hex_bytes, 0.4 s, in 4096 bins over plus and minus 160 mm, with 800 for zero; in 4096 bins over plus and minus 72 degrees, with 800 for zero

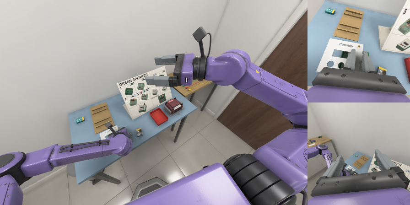R 3 184 313, -93 21 30, 27 -14 95, 94. L -226 585 293, -42 64 64, 84 0 55, 23. Base. Head -19 48. Camera 696, 0 74 67, 100 0 0

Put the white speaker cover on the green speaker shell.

8008008008008008000007128027E08008067F8FEC800800800800800
